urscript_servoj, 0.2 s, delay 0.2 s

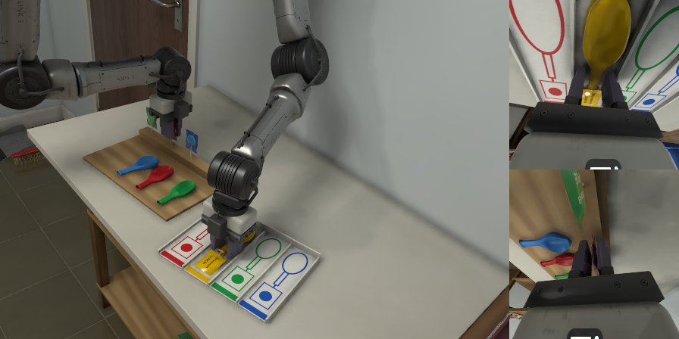R joints -14 12 -83 104 -13 -91 74, -13 44 872, 0 0 -100, -15 99 0, 13. L joints 27 3 -77 69 29 -75 -8, 351 -53 818, 0 0 -100, 97 26 0, 30. Torso joints 575. Base. Camera 861 -503 1470, -59 58 -56, 64 76 11
servoj([-0.2470, 0.2028, -1.4486, 1.8175, -0.2219, -1.5885, 1.2896]) # right
rq_move(220) # right
servoj([0.4798, 0.0580, -1.3500, 1.2119, 0.4978, -1.3005, -0.1323]) # left
rq_move(174) # left
set_torso([0.575])
set_base([0.000, 0.000, 0.0000])

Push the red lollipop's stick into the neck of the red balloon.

servoj([-0.2367, 0.2052, -1.4641, 1.8334, -0.2144, -1.6068, 1.3012]) # right
rq_move(255) # right
servoj([0.4889, 0.0804, -1.3424, 1.2982, 0.5033, -1.3652, -0.1101]) # left
